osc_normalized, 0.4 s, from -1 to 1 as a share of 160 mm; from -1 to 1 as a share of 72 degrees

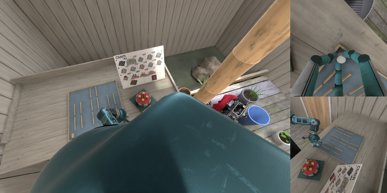R 349 -128 33, 0 0 -100, 47 88 0, 21, tips 0 -12 153, 19 11 153, -19 11 153. Base. Head -53 63. Camera 69 -50 885, 28 -36 -89, -79 -61 0

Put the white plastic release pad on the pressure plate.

[-0.004, -0.066, 0.310, 0.005, 0.002, 0.026, 0.92, 0.000, 0.000, 0.000, 0.000, 0.000, 0.000, 0.000, 0.000, 0.000, 0.000, 0.000, 0.000, 0.000, 0.000]
